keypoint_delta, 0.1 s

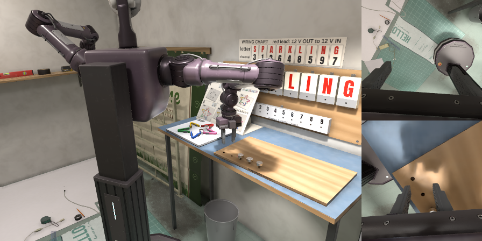R 203 496 1074, 0 100 0, 97 0 24, 40. L -530 240 1438, 0 100 0, 92 0 -40, 110. Base. Camera 571, -2 33 94, 100 5 0

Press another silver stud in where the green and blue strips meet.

R518500459500500499500500499 L500500500500500500500500500 B500500500
